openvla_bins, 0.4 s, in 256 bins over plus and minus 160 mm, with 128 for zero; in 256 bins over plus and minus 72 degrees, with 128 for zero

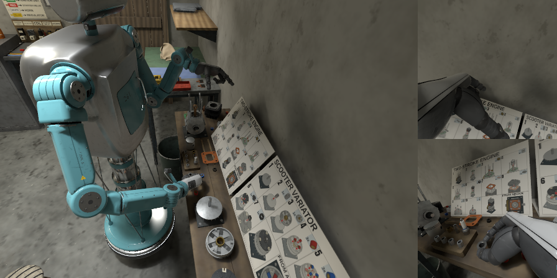R -84 173 1016, -21 -7 98, 97 -10 20, 8, tips 15 29 124, 15 62 125, 6 44 70. L 51 -230 921, 41 85 -32, -86 25 -44, 72, tips 15 12 123, 16 -105 124, 6 -44 74. Base. Camera 836, 6 -75 -66

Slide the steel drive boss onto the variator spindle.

128 128 128 128 128 128 0 128 123 130 127 133 130 128 128 126 128 128 128 128 128 128 191 128 128 128 128 128 128 128 128 128 128 128 128
